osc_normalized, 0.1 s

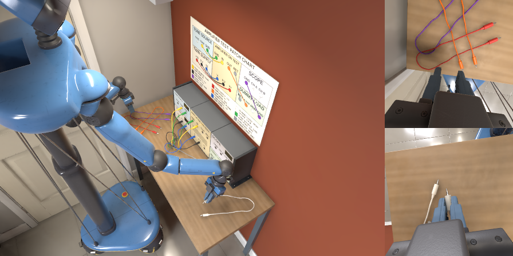R 412 -485 79, -42 -3 -91, -7 100 0, 11. L 315 258 151, 14 0 -99, -1 -100 0, 30. Base. Camera 18 -981 1318, 35 57 -74, 85 -52 0

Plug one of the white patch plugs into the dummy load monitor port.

[0.005, 0.018, 0.032, 0.001, -0.001, 0.202, 1.00, 0.000, 0.000, 0.000, 0.000, 0.000, 0.000, 0.35, 0.000, 0.000, 0.000]
